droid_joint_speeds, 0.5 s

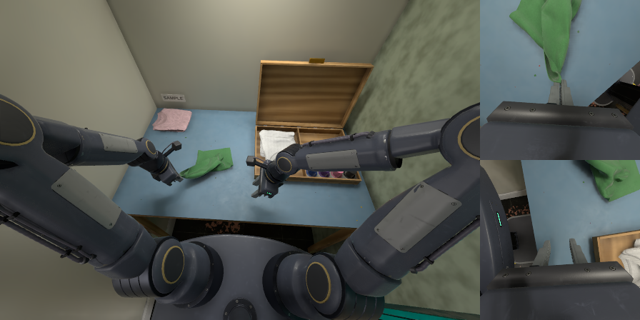R joints 1 29 28 127 -25 28 -42, 334 -25 111, 2 37 -93, 100 -5 0, 38. L joints 6 16 -16 126 0 26 -70, 368 277 86, 18 -20 -96, -74 -67 0, 2. Torso joints 466. Base. Head 5 55. Camera 44 7 709, 57 5 -82, 9 -100 0

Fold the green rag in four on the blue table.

[0.00, 0.00, 0.00, 0.00, 0.00, 0.00, 0.00, 0.66, 0.06, 0.16, -0.18, 0.10, -0.14, -0.20, -0.05, 0.99, -0.001, 0.000, 0.000, 0.000, 0.00, 0.00]
